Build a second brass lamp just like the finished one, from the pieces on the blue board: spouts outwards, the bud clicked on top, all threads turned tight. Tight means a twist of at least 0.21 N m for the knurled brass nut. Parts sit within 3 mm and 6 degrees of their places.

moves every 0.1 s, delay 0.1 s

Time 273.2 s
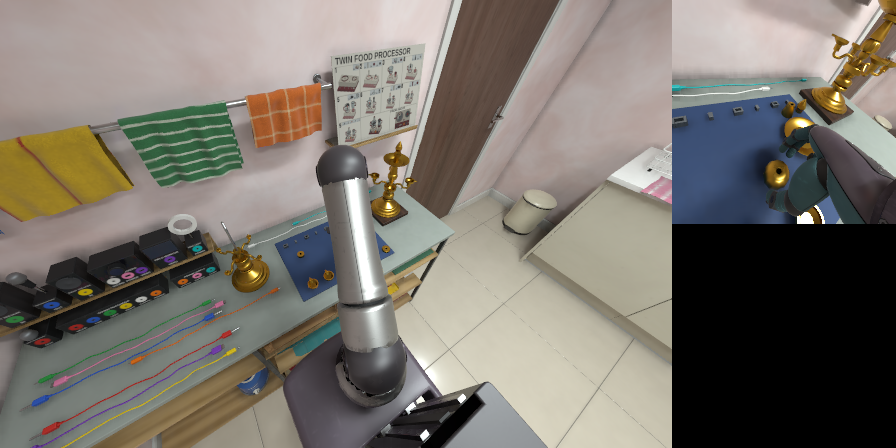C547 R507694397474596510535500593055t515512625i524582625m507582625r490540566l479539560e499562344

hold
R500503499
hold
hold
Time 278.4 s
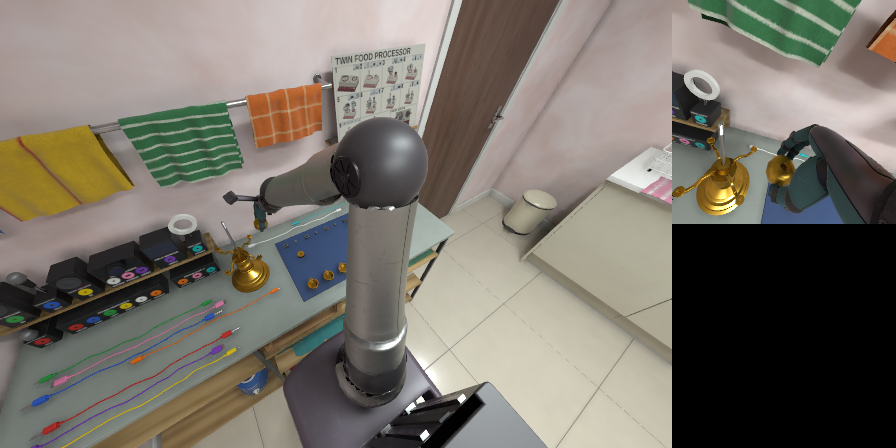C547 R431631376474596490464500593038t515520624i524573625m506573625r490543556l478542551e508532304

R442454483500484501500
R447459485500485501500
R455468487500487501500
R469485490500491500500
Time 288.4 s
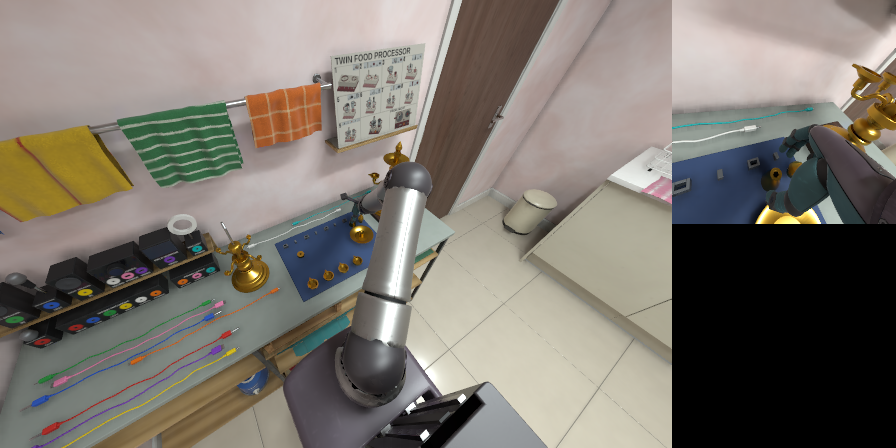C547 R516689440473596506522500598057t515511624i524582626m506583626r490540566l479539560e535574351

R499499498
hold
R498499498
hold
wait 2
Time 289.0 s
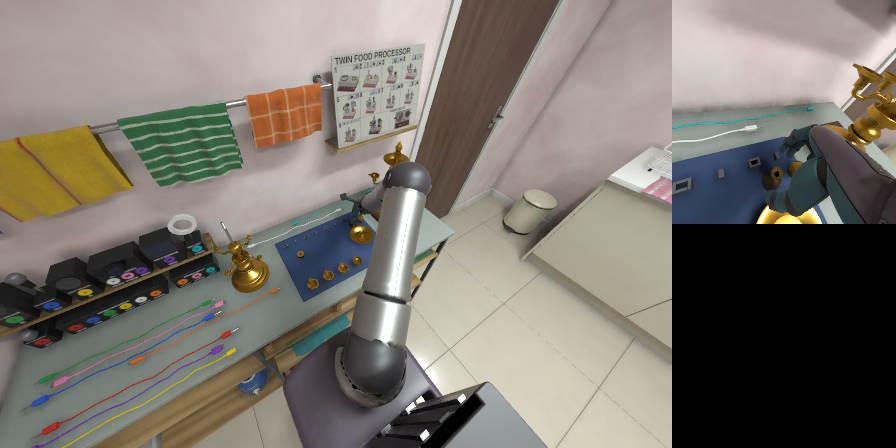C547 R516689440473596506522500598057t515511624i524582626m506583626r490540566l479539560e535574351

R500499499
hold
R500500499t500505500i500495500m500495500
R500502499
R499504498t500505500i500495500m500495500
R499505498t500504500i500495500m500495500
R499509498t500504500
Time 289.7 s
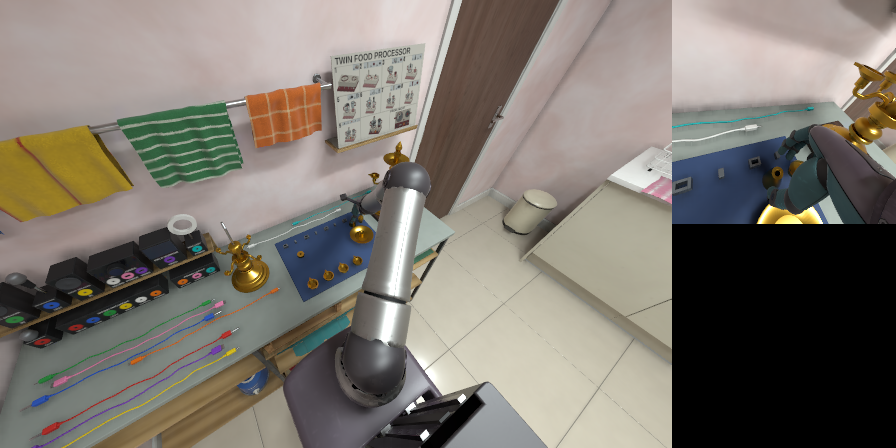C547 R516690440473596506522500598046t515516625i524577626m506577626r490540566l479539560e535575351

R500514499t500504499m500497499
R500517499t501516497i499492498m500492497r500500498l500500498
R500518499t500501500i500499500m501500500r500500501l501500500
R500515498i500501500m500502501r500500501
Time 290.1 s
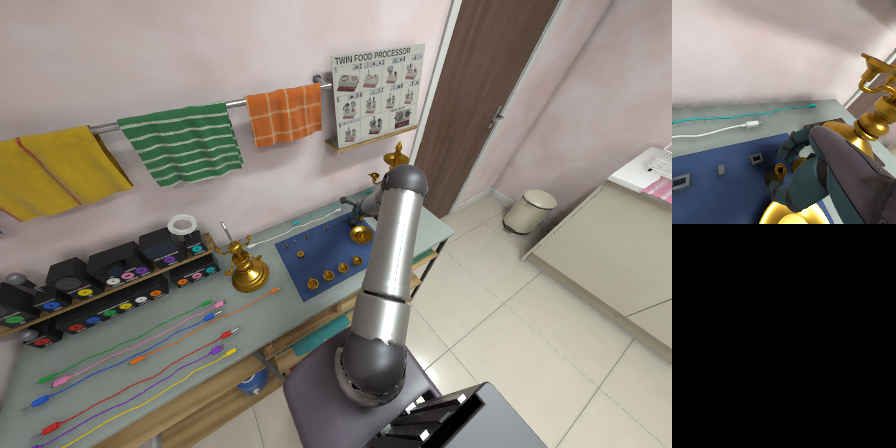C547 R516694440473596506522500598029t516526623i523570625m506570624r490540565l478539559e534577352

Rl500500501
Rm500501500
R500501499
hold
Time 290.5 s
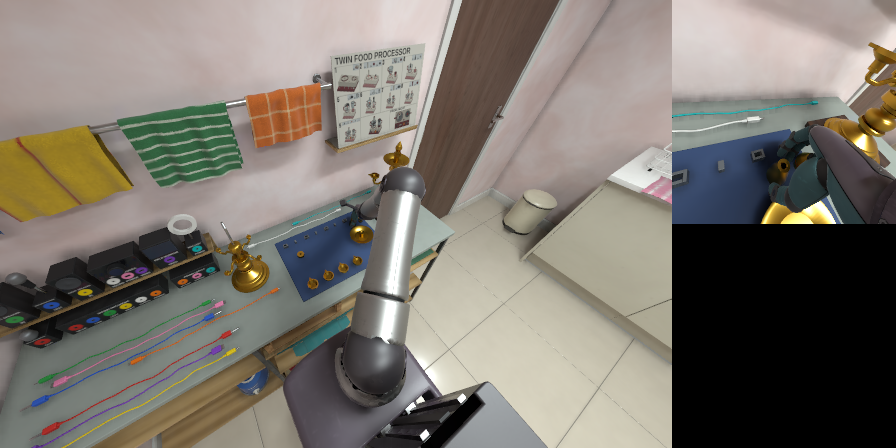C547 R516697439473596506522500598038t515520624i523573625m506574625r490540566l479539560e534580354

hold
hold
Rt500506500i500496500m500495500
hold
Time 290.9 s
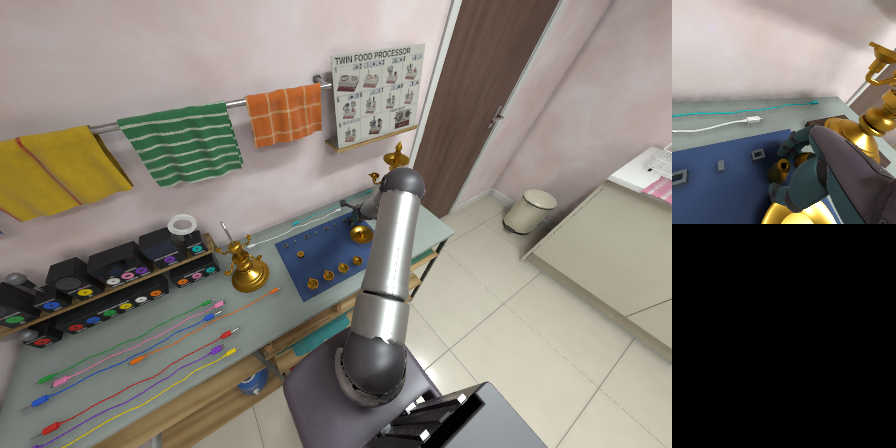C547 R516697439473596506522500598038t515520624i523573625m506574625r490540566l478539560e534580354

Ri500496500
Rt500504500i500496500m500495500
Rt500504500i500496500
Rt500504500i500496500m500495500
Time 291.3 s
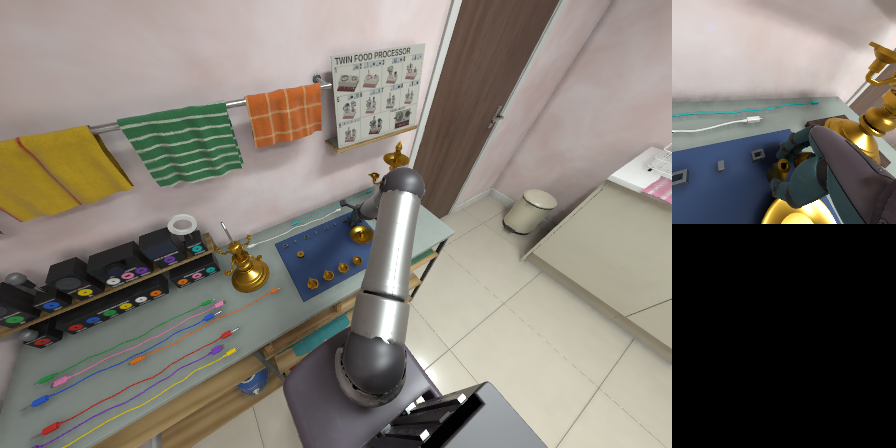C547 R516697439473596506522500598026t515527624i523568625m506567625r490540566l478539560e534580354

Rt500499500i500496500m500501500
Ri500495500
Rt500502500i501500500m500499500
Rt501514497i500496499m500493498r500500498l500500499
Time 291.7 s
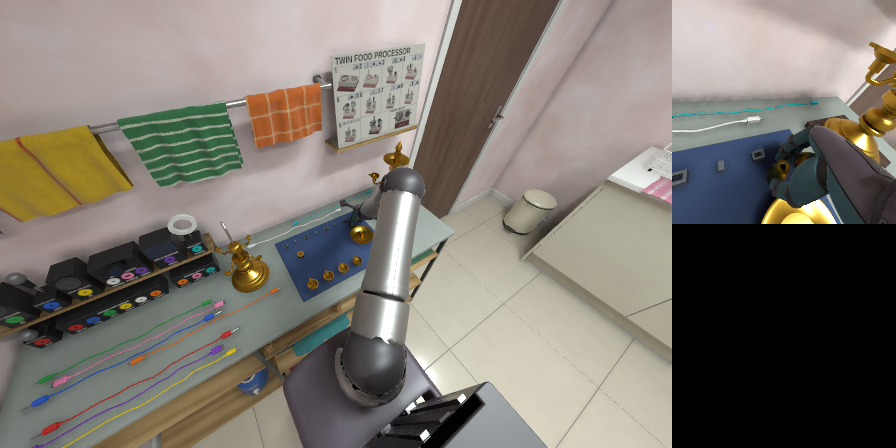C547 R516697439473596506522500598025t515526625i524564626m506567625r490540566l478539560e534580354

Rt502521494i499494498m499490497r500500497l501500497
Rt501517495
Rt501519494i498491497m499490496r500500497l501501497
Rt501521493i498490497m500488496r500500497l501500498
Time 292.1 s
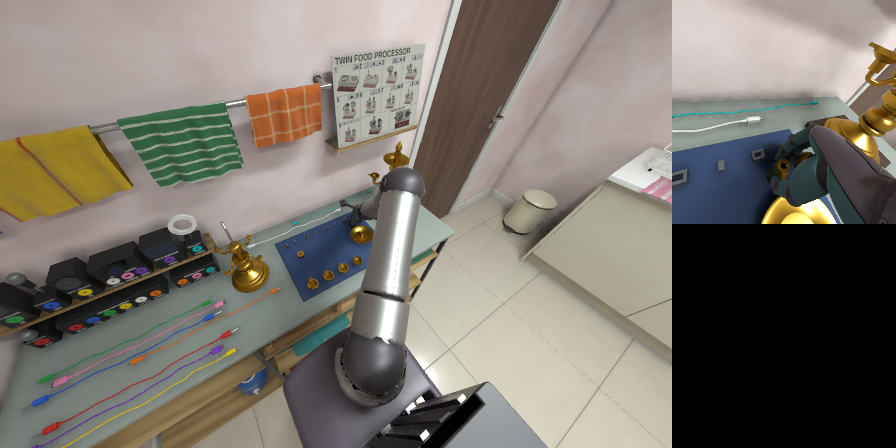C547 R516697439473596506522500598021t516529624i524564625m506566625r490540563l479539557e534580354

Rl500500498
Rt502521493r500500497l500500498
Rl500500498
hold
Rr500501497l500501498
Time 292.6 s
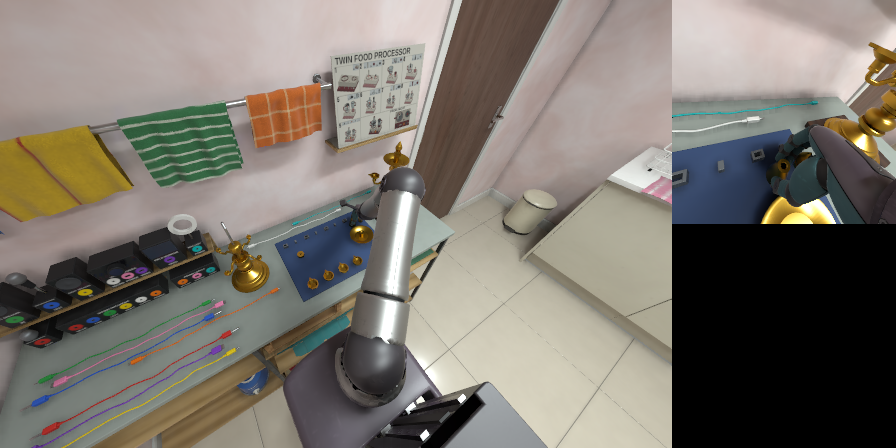C547 R516697440473596506522500598021t515529624i523564625m506566626r490540559l479540554e534580354

R500496499
R500490499
R498480498m500488495r499501499l500501499
R494467495500499500500
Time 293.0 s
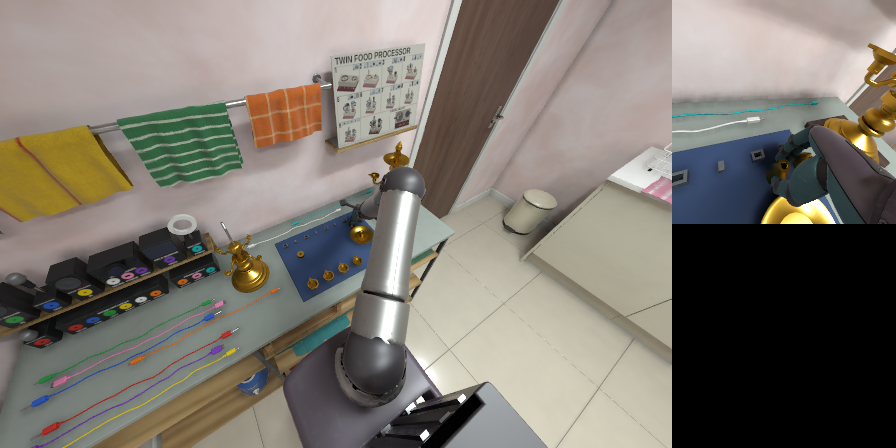C547 R516696439473596506522500598020t515530624i523564625m506566626r490541557l479541552e534579353

R484458489500497500500
R470455480500493500500t502522492i499489496r500502499
R457455472500491500500t502525491i498488496m499486494
R449457467500489500500t502528489i498486495m499485493
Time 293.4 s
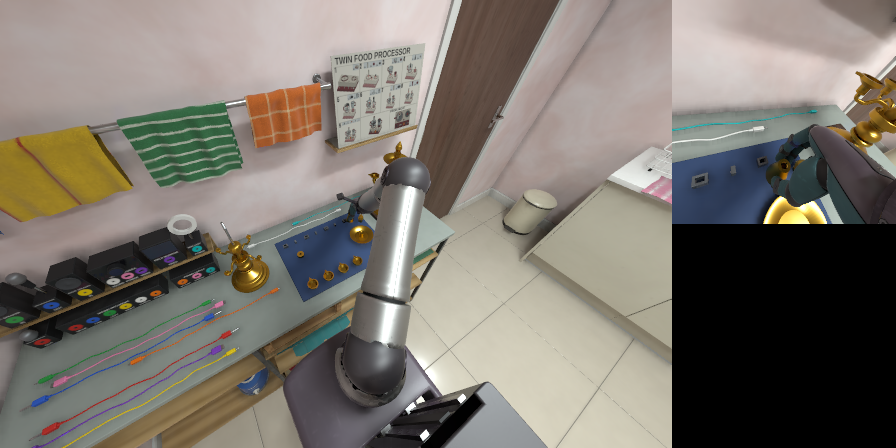C547 R511685436473596505518500598020t515530624i524564625m507566626r490543556l478542551e533571349

R446459464500488499500t503529488m499484492
R445460464500488500500
R445460463500488500500i498486495
R444460464500488500500
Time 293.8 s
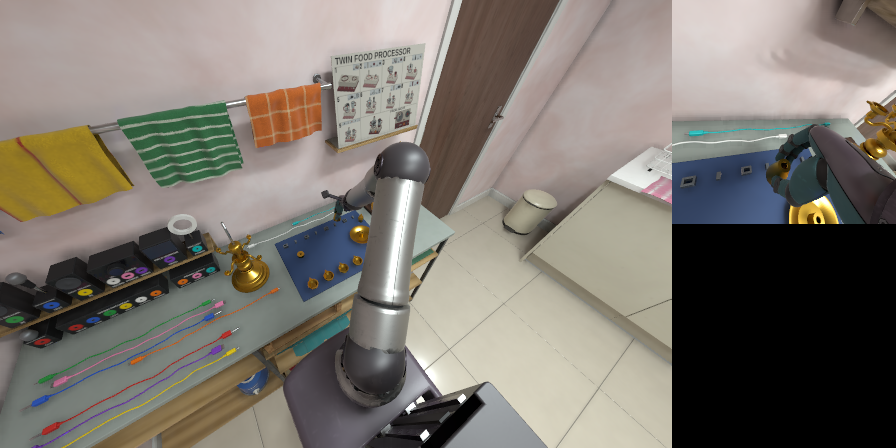C547 R495672426473596502506499600020t515530624i524564625m506566626r490543556l478542551e527558342

R445461463500488500500
R444461463500488500500
R445461463500488500500e490476472
R445460464500488500500e492479472
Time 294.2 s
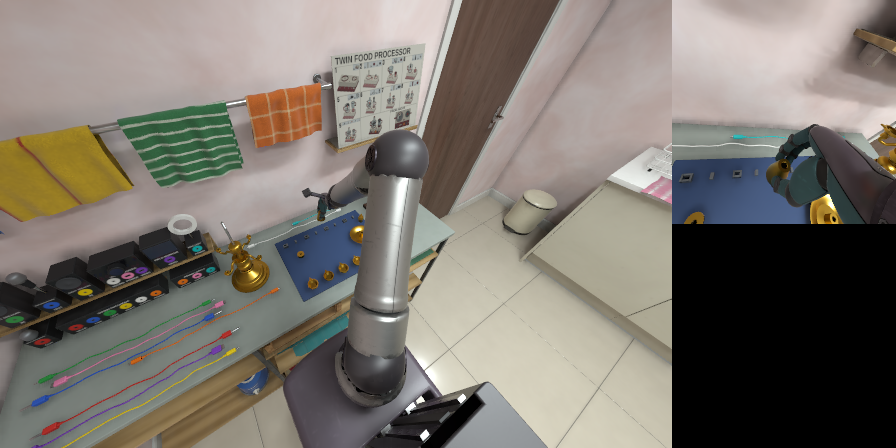C547 R478660414473596499494499600020t515530624i524564625m506566626r490543556l478542551e521549333

R445460464500487500500
R445460464500487500500
R445461464500488500500
R445461464500488500500
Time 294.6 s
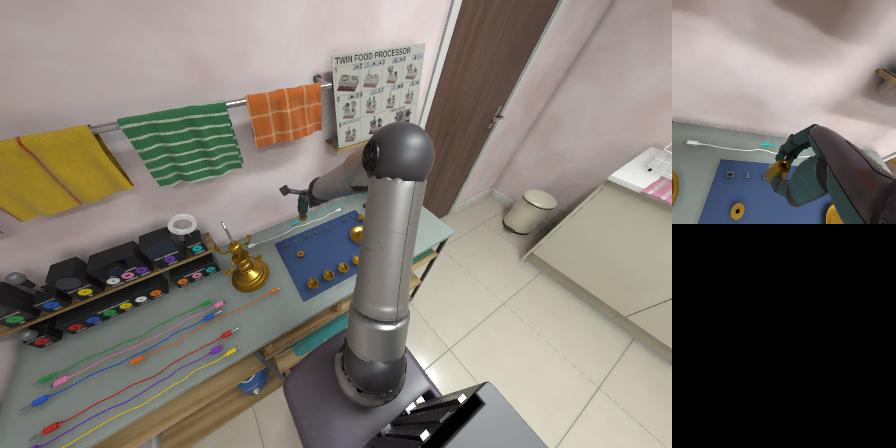C547 R461648404474596496481499598020t515530624i524564625m506566626r490543556l478542551e519542324

R445461464500488500500
R445460463500488500500
R445460464500488500500
R445460463500488500500
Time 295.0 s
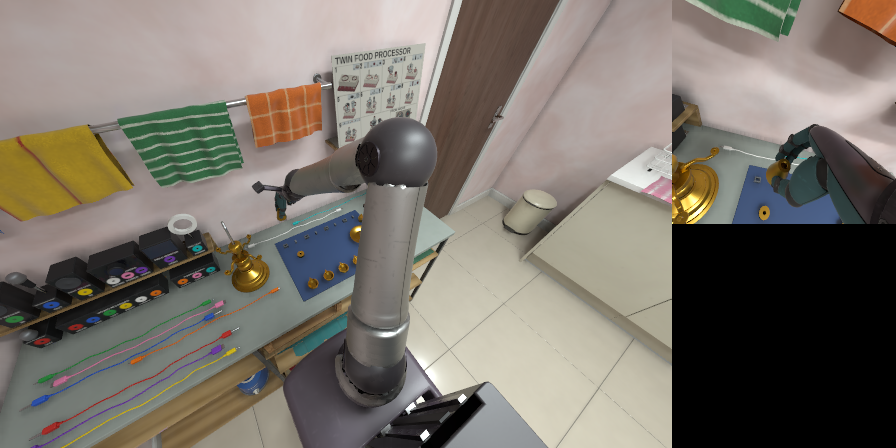C547 R442635391475596492467499594020t515530624i524564625m506566626r490543556l478542551e515537315

R445460464500488501500
R445460464500488501500
R446461464500488501500
R445460464500488500500e491498496
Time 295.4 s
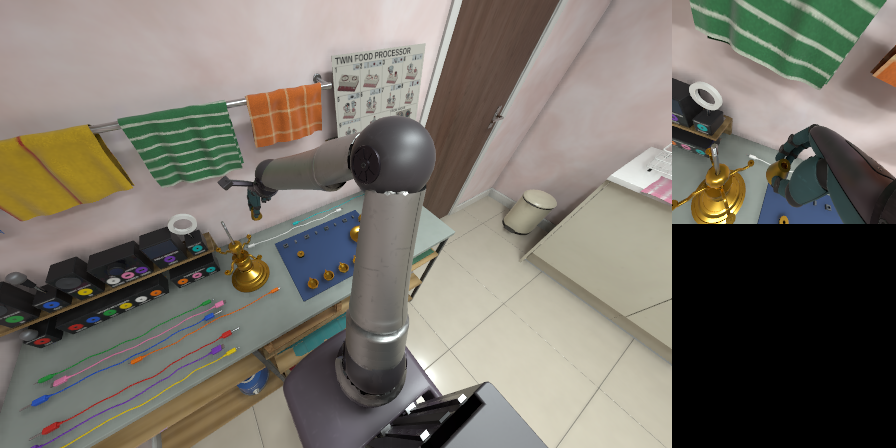C547 R427625382475596490457499590020t515530624i524564625m506566626r490543556l478542551e513535311

R449464466500488500500
R455470470500490500500
R466483476500492500500
R478497484
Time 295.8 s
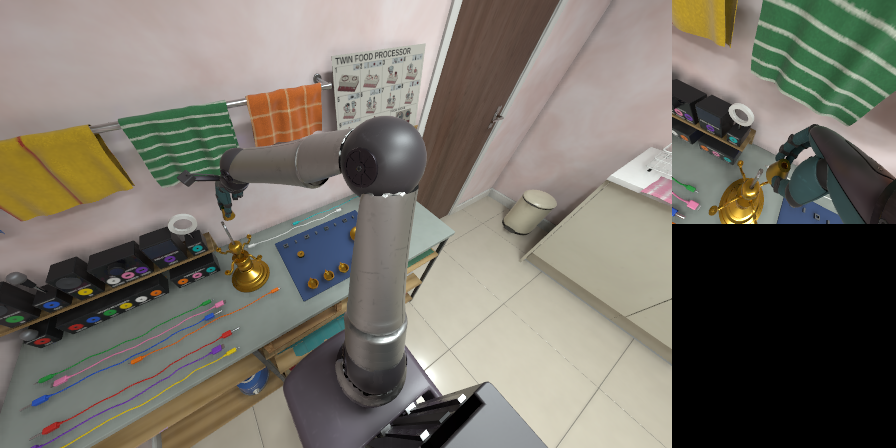C547 R412614371477596487447499585020t515530624i524564625m506566626r490543556l478542551e511535310

R489506491
R496507496500499501500
hold
R501501500
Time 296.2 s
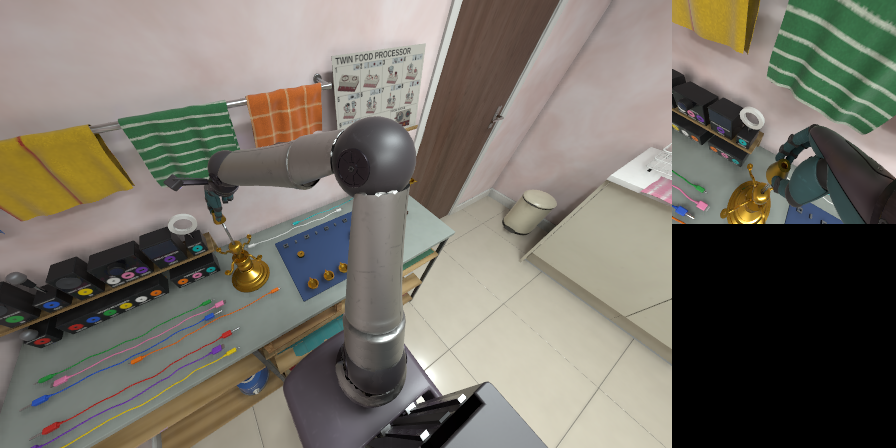C547 R407615368478596486444499583020t515530624i524564625m506566626r490543556l478542551e508535311

R502500500t503528489m499483492
hold
hold
hold
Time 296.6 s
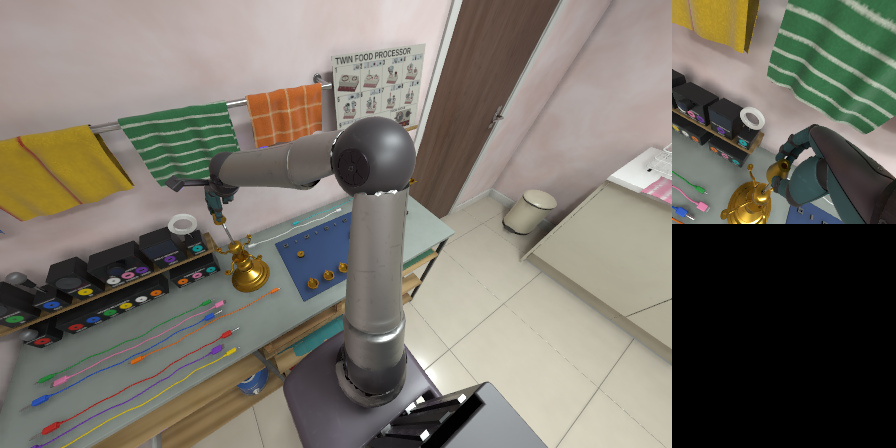C547 R407616368477596486444499583020t515530624i523564625m505566626r490543556l478542551e508535312

hold
R503499500
hold
hold
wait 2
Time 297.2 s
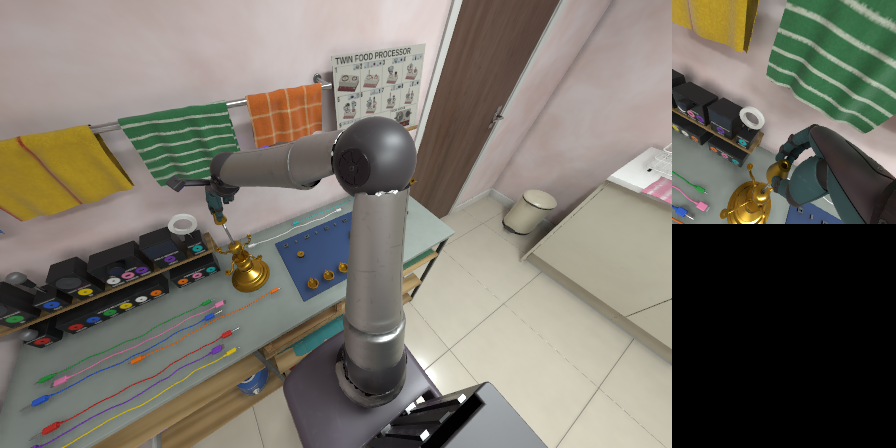C547 R408616368477596486444499583020t515530624i523564625m505566626r490543556l478542551e508535312

R502499499501500500500
R502499499501500501500
R503499499502500501500
R503499499502500502500
R502501499
R502504499
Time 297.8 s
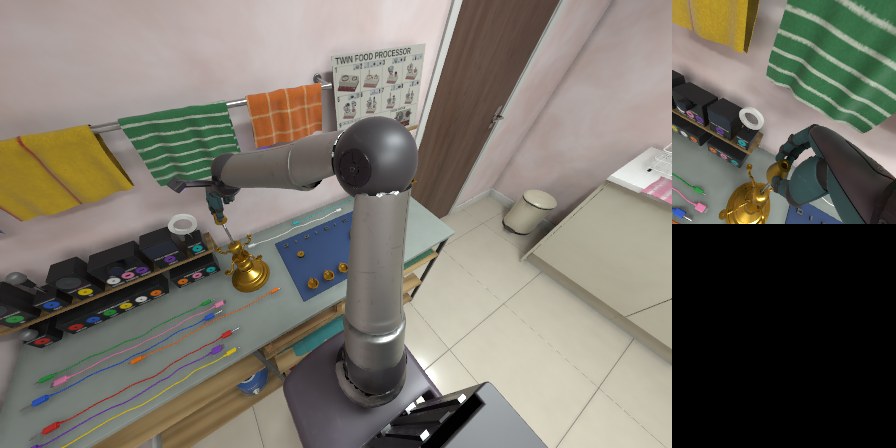C547 R408616368476596488444497583020t515530624i523564625m505566626r490543556l478542551e509535311

R501506500t502527490i498485495
R501506500
R501505499
R502502499
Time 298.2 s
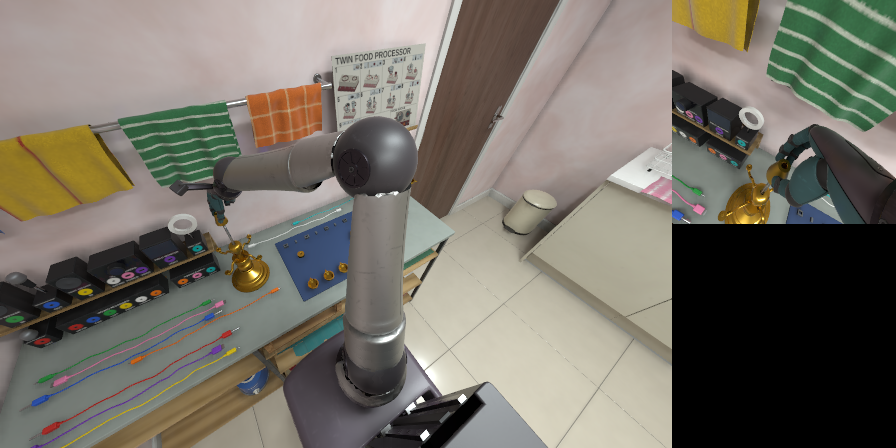C547 R408618369475596488444496583020t515530624i524563625m505566625r490543556l478542551e508535311

hold
hold
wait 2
R501511500
R501524500
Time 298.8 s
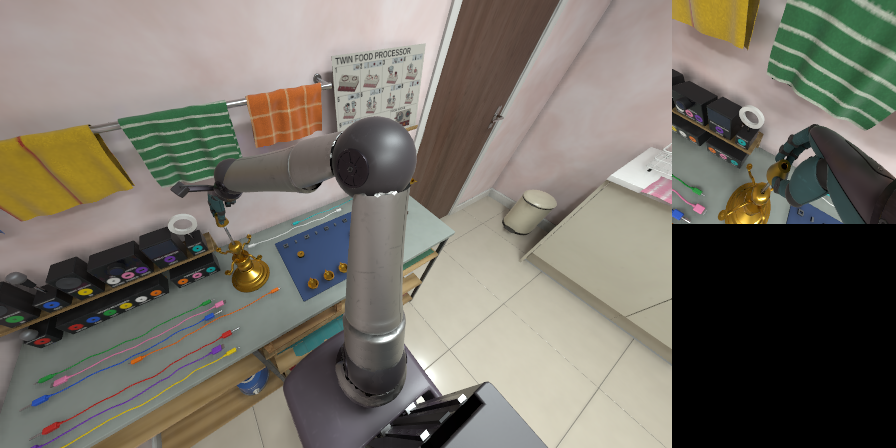C547 R408618368475596488444496583020t514530624i524563625m505566625r490543556l478542551e508535311

R501541499
R501552499
R502555499
R502552499
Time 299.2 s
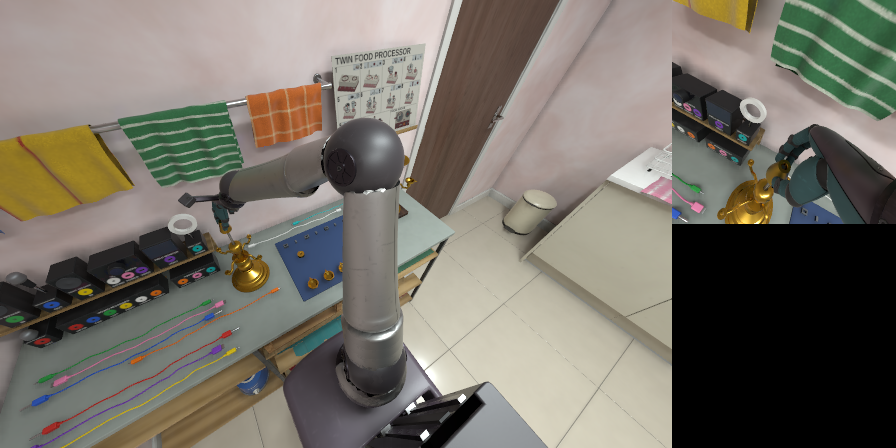C547 R408628369475596488444496583019t514530624i524563625m505565625r490543556l478542551e504537314

R502541499
R502529499
R502516499
hold
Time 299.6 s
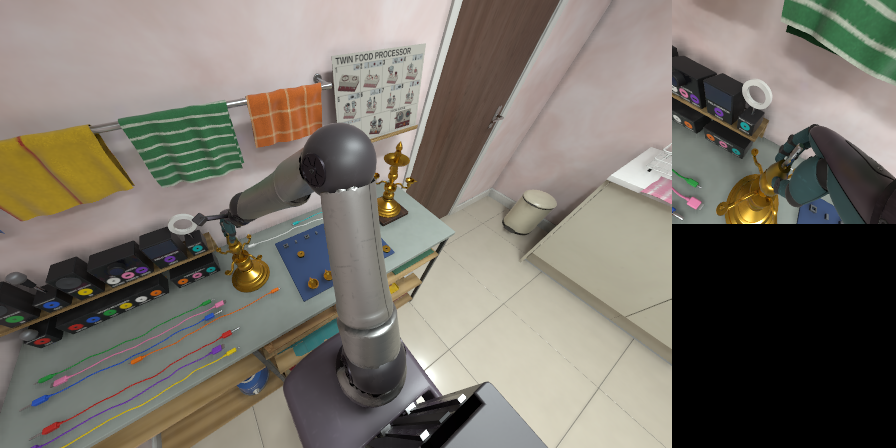C547 R408643368475596488444496583019t514529624i524563625m505565625r490543556l478542551e497539316

hold
hold
hold
R501501500t501515496i499493498m501491497
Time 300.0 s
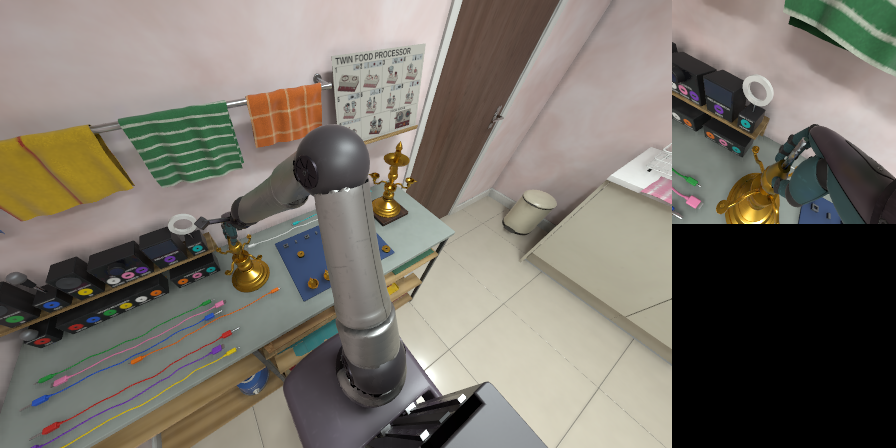C547 R408645368475596488444496583019t514529624i524563625m505565625r490543556l478542551e496540317

Rt500501500i500499500m500499500
Rt500498500i500502500m500502500
Rt500496500i500504500m499505500
Rt500491500i500510500m500510500r500499502l500499502
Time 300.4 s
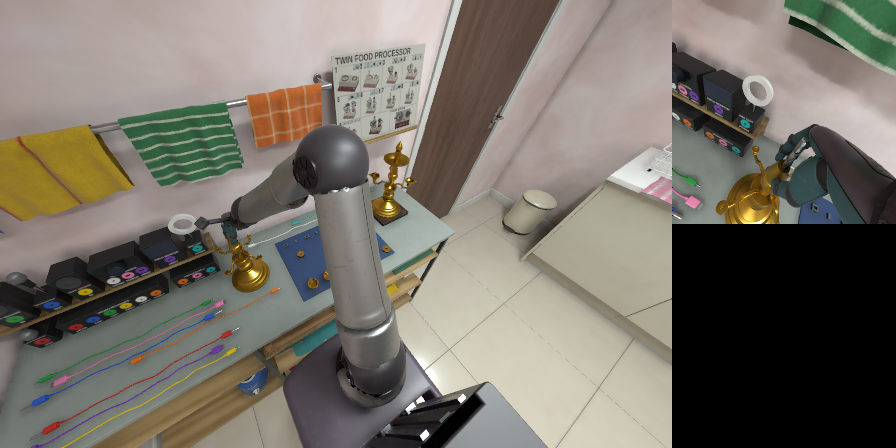C547 R408645369475596488444496583024t514527625i524565625m505566625r490543556l478542551e495540317

Rt500491500i500511500m501509500r500500504l500498504
Rt501495500i500506500m501504500r500499504l500499503
Rm501500500r500497504l501498503
Rr500497504l501498503
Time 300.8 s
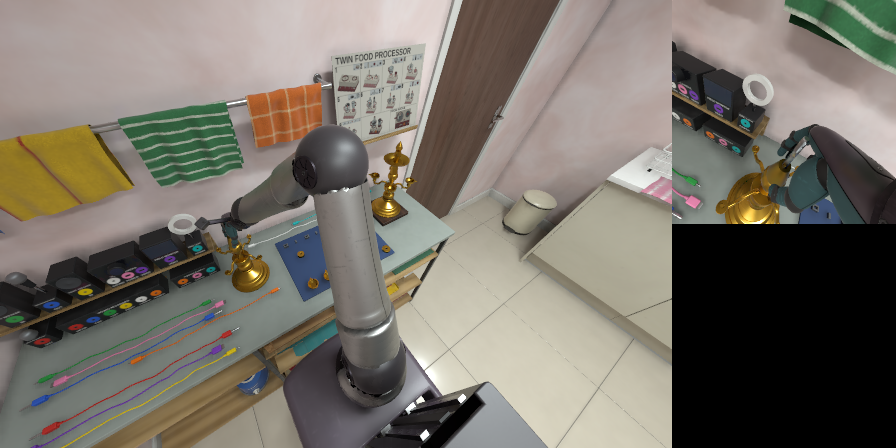C547 R408645368475596488444496583041t515519625i524575625m506575625r490542560l478540555e495540317

Rr500499504
Rr500501503
Rr500500502l500500501
Rr500500502l500501501
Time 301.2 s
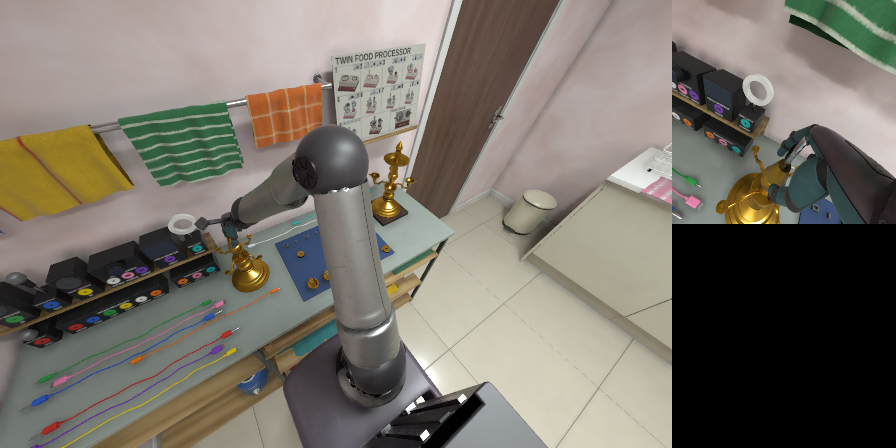C547 R408645368475596488444496583040t515519625i524574625m506574625r490541564l479538558e495540317

hold
Rl501501501
R505496502t500496500i500504500m500504500
R512490506l500500501
R524487513500501500500l500500501
R539488519500503500500
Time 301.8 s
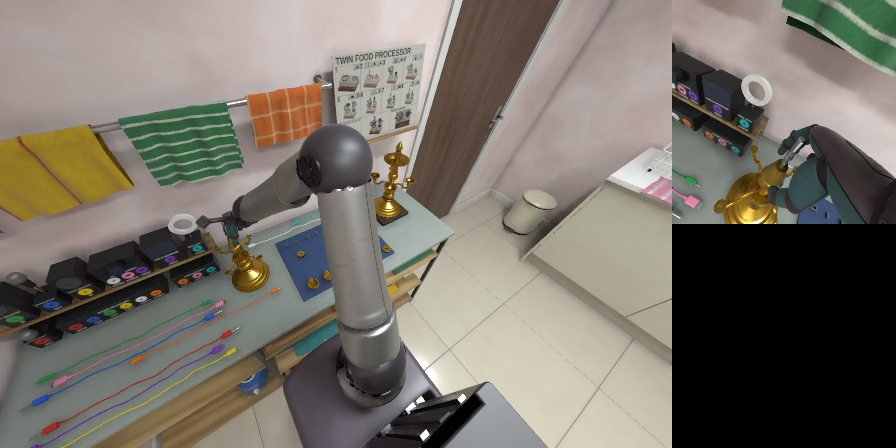C547 R410644369475596488444496583046t515516625i524577625m506578625r490540566l479539559e497540317

R552496521501506499500
R562507519501510498500
R567516515501514497500
R571523513501516496500
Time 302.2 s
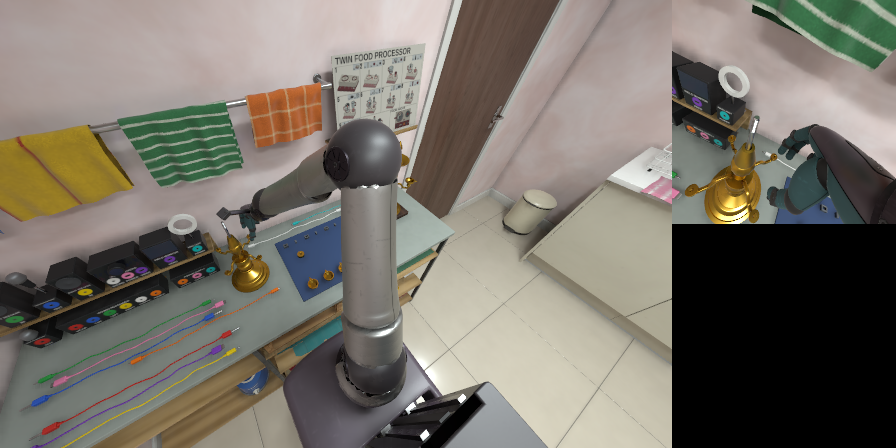C547 R427644376476597491451496587048t515515625i524578625m506578625r490540566l479539560e506537315

R572525512501517496500
R572526512501518496500
R572526512501518496500
R572526512501518496500
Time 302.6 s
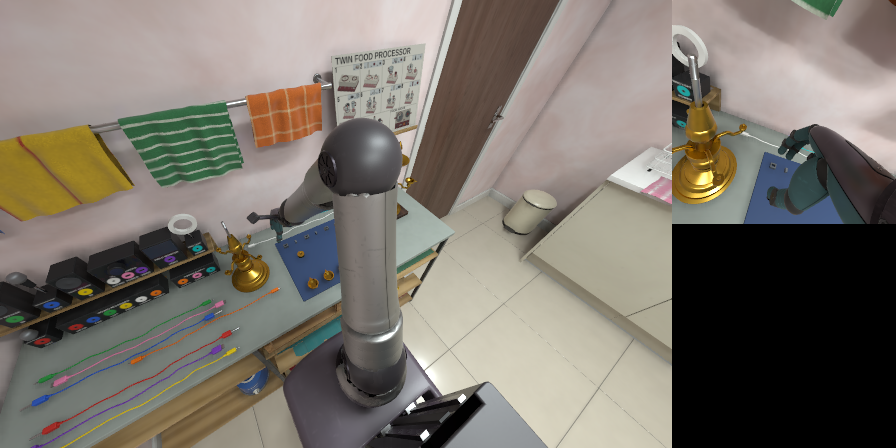C547 R446651380478598496466497594048t515515625i524578625m506578625r490540566l479539560e504536311

R572526513501518495500
R572526513501518495500e478506505
R572526513501518495500e479509511
R572526512500518495500e483511516
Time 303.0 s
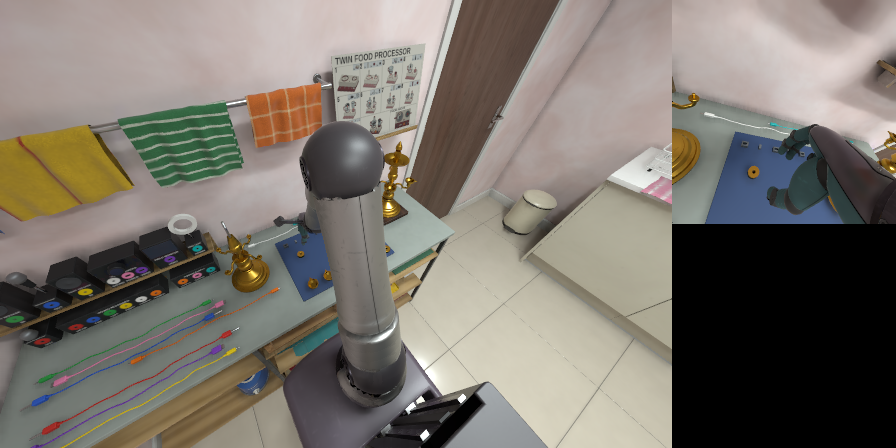C547 R467659385482598500484497599048t515515625i524578625m506578625r490540566l479539560e498536311

R572526512500518496500e487514521
R572526512500518496500
R572527512500518496500
R572527513499518495500
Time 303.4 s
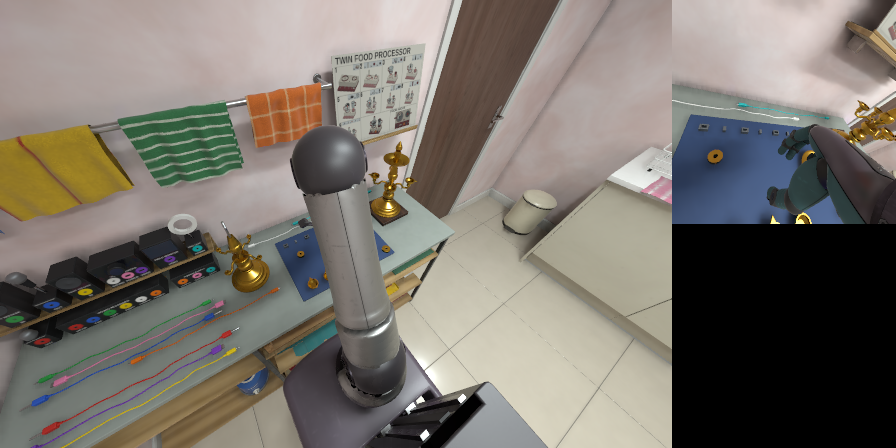C547 R489667389487599503503498600048t515515625i524578625m506578625r490540566l479539560e494540316

R572527513499518495500
R572527513499518495500
R572527513499518496500
R571527513498518496500
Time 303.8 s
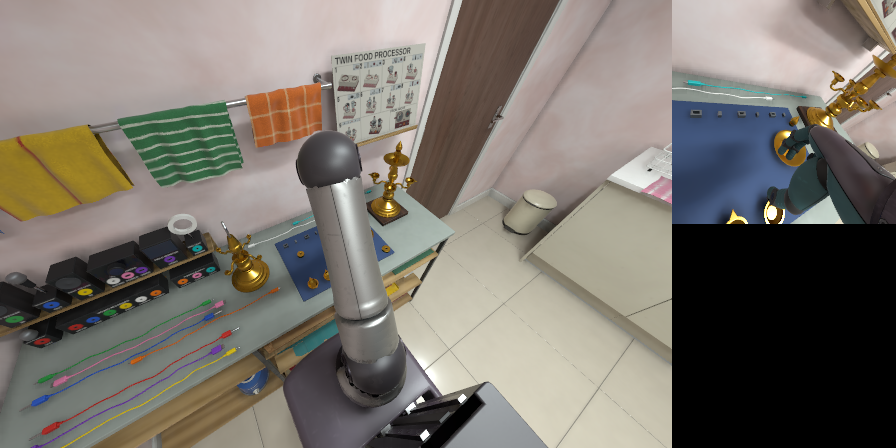C547 R511676394492600504522498598048t515515625i524578625m506578625r490540566l479539560e494546326

R572526513498518496500
R571527512498518496500
R570527512498517496500
R568528512498517496500
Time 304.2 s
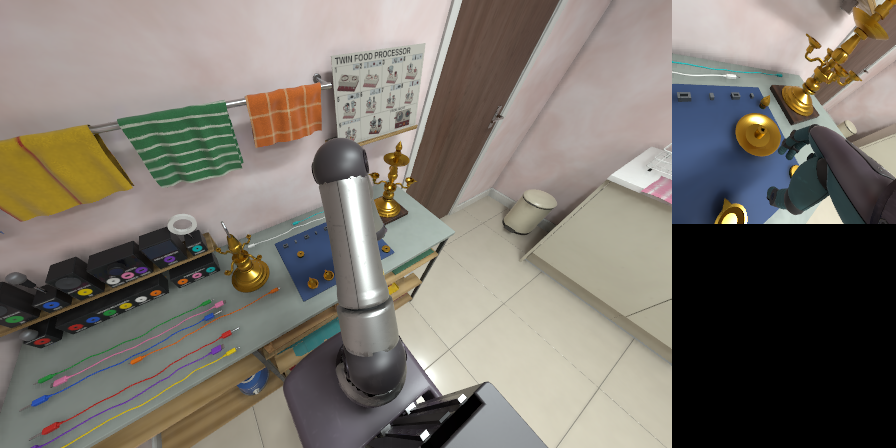C547 R533684398496600502540499592048t515515625i524578625m506578625r490540566l479539560e498555337

R559527510498514497500
R544526507499511497500
R527521504500507498500
hold
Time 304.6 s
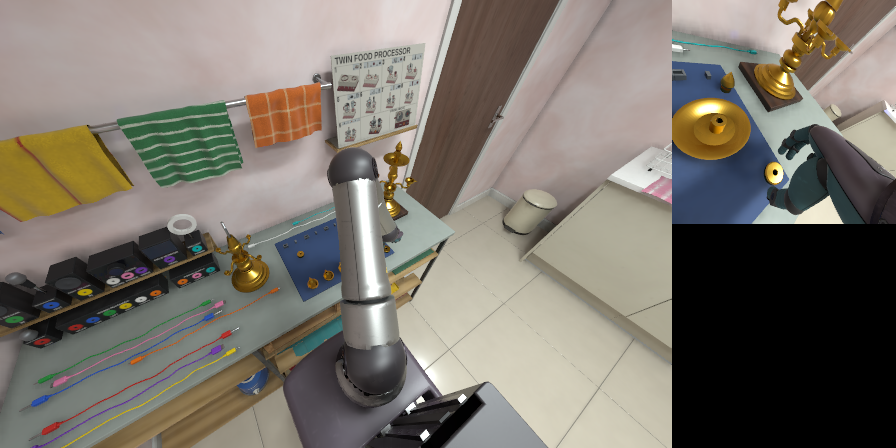C547 R550693401500600501553500585048t515515625i524578625m506578625r490540566l479539560e504564347

R506506500
hold
R501500499500500500500
hold
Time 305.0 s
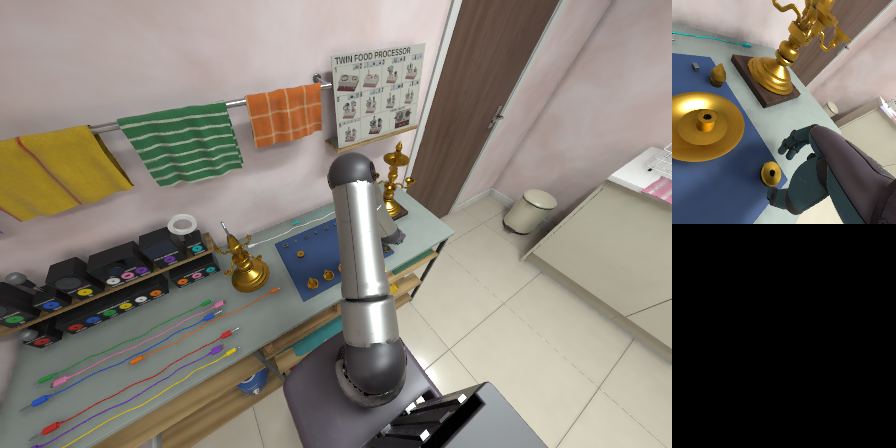C547 R553695402501600501555499584048t515515625i524578625m506578625r490540566l479539560e504568349

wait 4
R499499499
hold
hold
hold
R498506499
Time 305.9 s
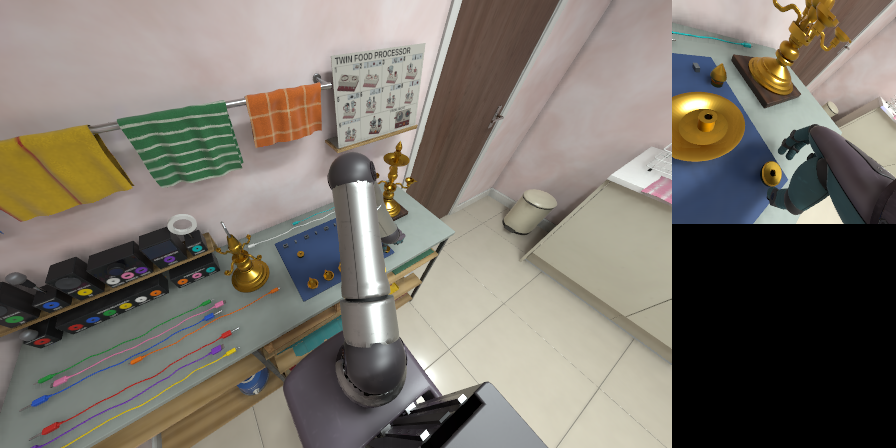C547 R552695402501600501554499584048t515515625i524578625m506578625r490540566l479539560e504568349

R497512498
R497516498e490517509
R498515498
R500511498
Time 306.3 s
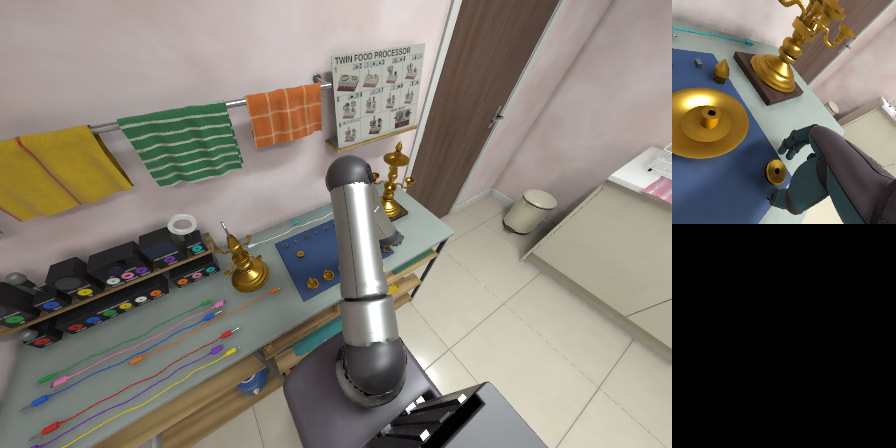C547 R552699402501600501554499584048t515515625i524578625m506578625r490540566l479539560e503571351

R500506499
hold
hold
hold
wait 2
